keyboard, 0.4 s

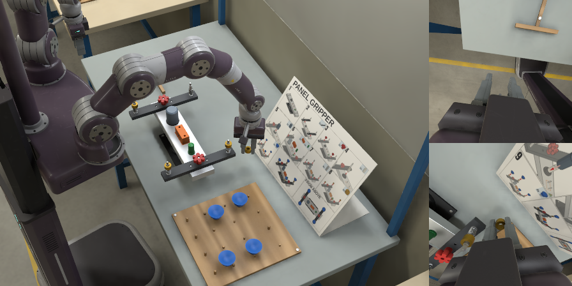R 112 1353 1188, 0 100 0, 100 0 -8, 21. L -491 1281 1614, 0 100 0, 39 0 -92, 37. Base. Camera 1448, 0 74 67, 100 0 0

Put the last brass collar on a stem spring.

R> a26 r21 w85 q8 x20
